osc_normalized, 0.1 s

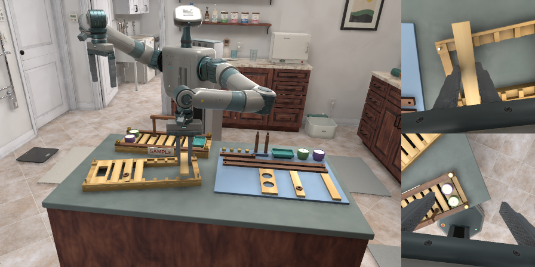R 603 1 317, 0 0 -100, 0 -100 0, 128. L 588 464 79, 1 2 -100, 67 -74 -1, 29. Base. Camera 1325 1126 636, -72 -57 -40, -63 78 2

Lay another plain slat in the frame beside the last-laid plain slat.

[0.000, 0.000, 0.000, 0.000, 0.000, 0.000, -1.00, 0.082, -0.124, -0.015, 0.004, -0.006, 0.020, 0.72, 0.000, 0.000, 0.000]
